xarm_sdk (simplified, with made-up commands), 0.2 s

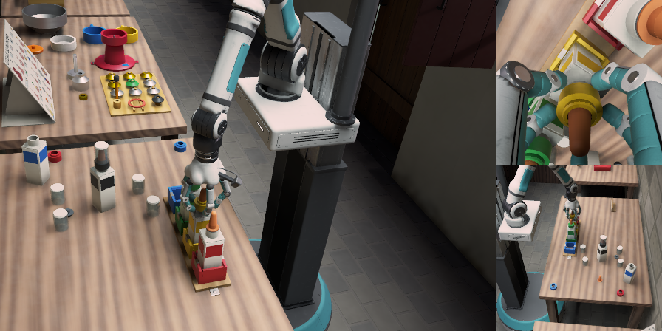R 372 281 178, 0 0 -100, 95 -30 0, 49, tips 0 -33 146, 31 -10 146, 19 26 146, -19 26 147, -31 -10 146. Base. Camera 737 1358 1093, -34 -75 -56, -94 34 11
arm.set_servo_cartesian([371.7, 280.6, 177.9, -179.9, -0.1, 72.6])
arm.set_gripper_position(265)
arm.move_thumb(0.0, -32.9, 146.4)
arm.move_index(30.9, -9.9, 146.4)
arm.move_middle(18.9, 26.4, 146.4)
arm.move_ring(-19.1, 26.3, 146.7)
arm.move_little(-30.7, -10.1, 146.1)
base.move(0.0, 0.0, 0.0)

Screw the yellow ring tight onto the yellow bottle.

arm.set_servo_cartesian([371.6, 280.8, 178.7, -179.9, 0.1, 98.7])
arm.set_gripper_position(264)
arm.move_thumb(0.0, -33.0, 146.4)
arm.move_index(30.9, -9.5, 146.4)
arm.move_middle(18.9, 26.4, 146.5)
arm.move_ring(-19.3, 26.4, 146.7)
arm.move_little(-30.5, -9.8, 146.1)
base.move(0.0, 0.1, 0.0)
